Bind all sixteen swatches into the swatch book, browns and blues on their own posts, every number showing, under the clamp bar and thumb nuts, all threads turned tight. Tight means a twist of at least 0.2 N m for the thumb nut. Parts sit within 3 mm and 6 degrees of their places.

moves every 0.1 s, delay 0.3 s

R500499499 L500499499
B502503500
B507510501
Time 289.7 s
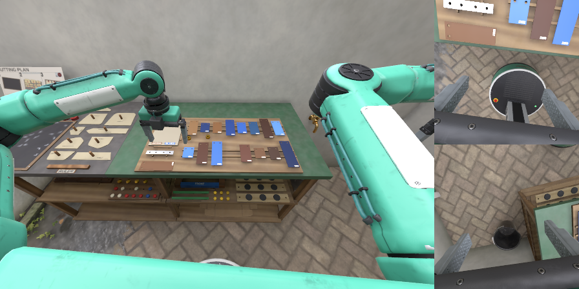C546 R661590329500600500400500507110e569541327 L458596346500600500600500492110e374554312

B513519503
B520529504
B526537505
B530545506
B534551507
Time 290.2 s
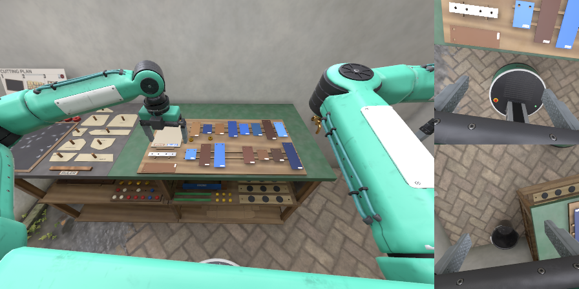C546 R661590330499600500400499507110e568541328 L458596346499600500600501492110e372554313

B537554507
B539556508
B538555508
B537555507
B534551507
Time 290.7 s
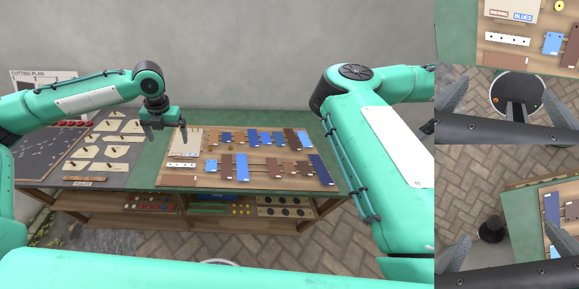C546 R661590330500600500400500507110e570541327 L459597346500600499600500492110e374554312

B531546506
B526538506
B520530504
B514520503
B508511501
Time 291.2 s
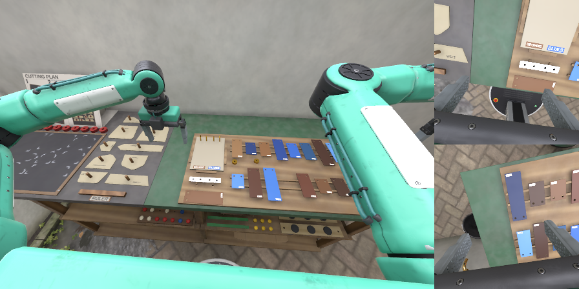C546 R662589329500600500400500507110e571541326 L459597345500600499600500492110e375554311

hold
hold
hold
hold
hold
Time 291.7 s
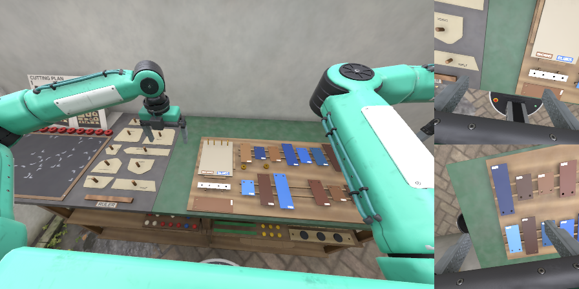C546 R661590329500600500400500507110e570541327 L459596345500600500600500492110e374554312

hold
hold
hold
hold
hold
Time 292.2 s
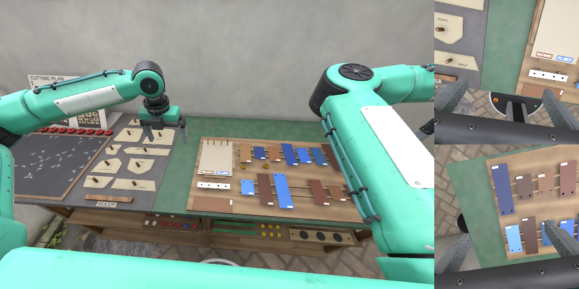C546 R661590329500600500400500507110e570541327 L459596346500600499600500492110e374554312

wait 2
R502499497500502499500
R505499495499504498500
R508498494499505498500
R510497493499506497500e505509501
R512497491499509496500e505512501
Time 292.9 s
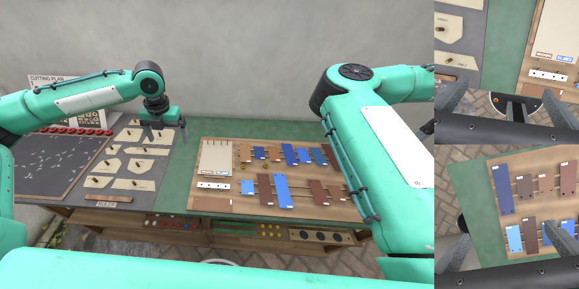C546 R662590329501600500400501509110e570542327 L459596346500600499600500492110e374554312

R513497490499511495500e506513501
R515496489498512494500e508514501
R517494487498513493500e509516501
R520493485498515492500e509520501
R521492484499516490500e510521500
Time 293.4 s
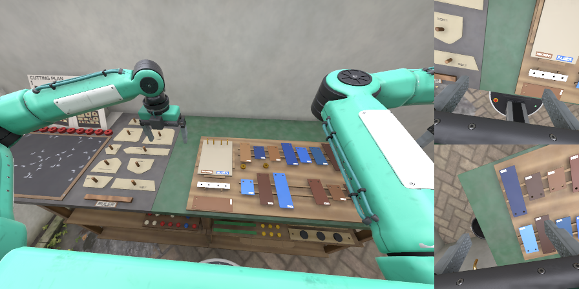C546 R668588325508600497403508524110e573546327 L459596346500600499600500492110e374554312

R522491484499517489500e511521500 Le501500501
R522489483499518488500e512522500
R523485483499519487500e514523498
R524486481499520485500e514529497
R523482483500520484500e514527496
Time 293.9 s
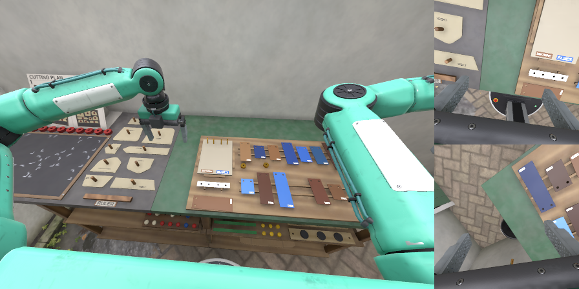C546 R679584318522597490417524550110e579556327 L459596346500600500600500492110e374554312

R522481484501521482500e514529495
R521477486501521481500e516531493
R520474487502520479500e517533491
R519473490503519477500e517535489
R516472493504518475500e516534488
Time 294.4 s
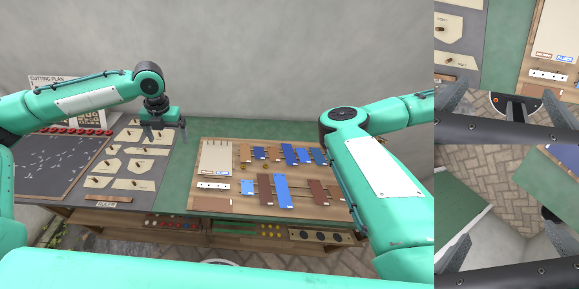C546 R691576310543588478450543575110e586571325 L458596346500600500600500492110e374554312

R513470497505517474500e517534486
R510469502506515473500e518534484
R507470506507513472500e518535481
R504471512507511470500e518535479
R500473518508508470500e518535476
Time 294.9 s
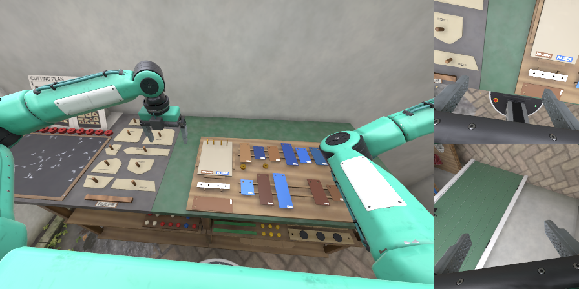C546 R699562307566566465499548588110e596589318 L458596346500600499600500492110e374554312

R495477525509504469500e519535474
R491481531510500469500e520534471
R487487536510497469500e521533467
R484492540510493470500e524530463
R479499544509488471500e528528457
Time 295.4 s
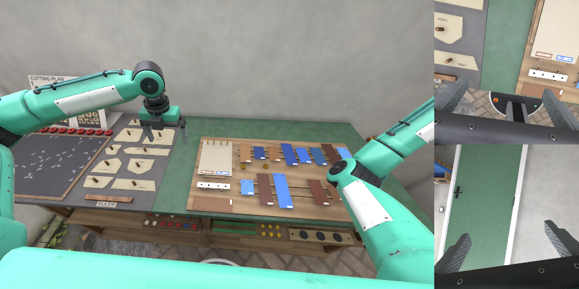C546 R699548317587529460534524591110e606607306 L458596346500600499600500492110e374554312

R475506545507484472500e535524451
R474513542503481475500e541516446
R475520537498479480500e544506444
R477526531494480485500e544496445
R478533525490481488500e543488447
